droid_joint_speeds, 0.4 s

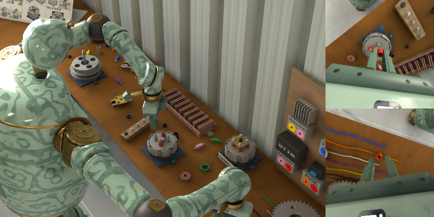R joints 84 90 -90 100 -119 89 134, 386 -532 51, 0 0 -100, -50 87 0, 29. L joints 110 -2 -102 90 128 -93 73, 415 -82 132, 1 1 -100, 70 71 1, 15. Torso joints 287. Base. Camera -287 -1234 1363, 41 64 -65, 82 -57 -4

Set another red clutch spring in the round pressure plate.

[0.00, 0.00, 0.00, -0.01, 0.00, 0.00, 0.00, 0.74, -0.04, -0.05, -0.01, -0.04, -0.04, 0.02, -0.01, 0.91, 0.000, 0.000, 0.000, 0.000]
